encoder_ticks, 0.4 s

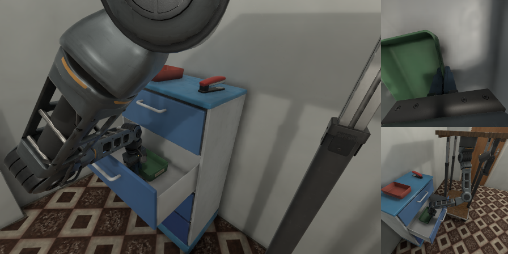R joints -32 43 105 87 136 72 113, 706 -222 520, 0 -10 -99, 1 99 -10, 7. Torso joints 269. Camera 150 164 1102, 51 -73 -45, -79 -61 9
1686,2534,3244,3043,3594,2873,3336,7,269

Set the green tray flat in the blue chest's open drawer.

1688,2533,3244,3041,3593,2872,3336,29,269
